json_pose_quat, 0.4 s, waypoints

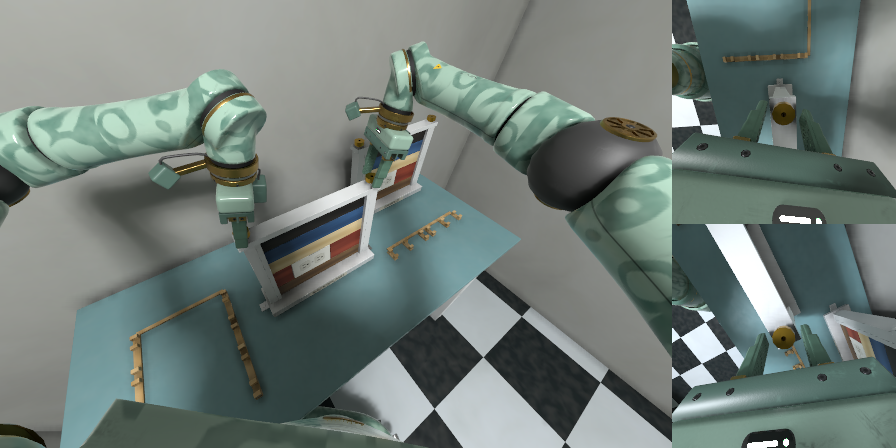R 593 -24 309, -9 20 -98, 91 42 0, 46. L 391 216 309, -9 20 -98, 91 41 0, 46. Base. Camera 141 9 624, 67 8 -74, 12 -99 0
{"right": {"position": [0.593, -0.024, 0.309], "rotation": [0.093, -0.535, -0.838, -0.058], "gripper": 0.046}, "left": {"position": [0.391, 0.216, 0.309], "rotation": [0.091, -0.540, -0.835, -0.058], "gripper": 0.046}, "base": [0.000, 0.000, 0.000]}

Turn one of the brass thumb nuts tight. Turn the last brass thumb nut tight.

{"right": {"position": [0.592, -0.023, 0.306], "rotation": [0.002, -0.538, -0.843, 0.001]}, "left": {"position": [0.390, 0.218, 0.307], "rotation": [0.001, -0.543, -0.840, 0.000]}}
